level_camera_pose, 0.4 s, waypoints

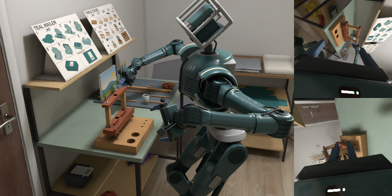R -176 656 1680, -47 47 -75, 15 88 46, 24. L 28 563 1058, -50 49 71, -27 -87 41, 110. Base. Camera 835, -1 39 92, 100 3 0
R456664670453547425515588546024 L507641515450549571473413541110 B500500500

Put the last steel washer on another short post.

R456664670454547425515588546024 L507641515449549571473413541110 B500490500
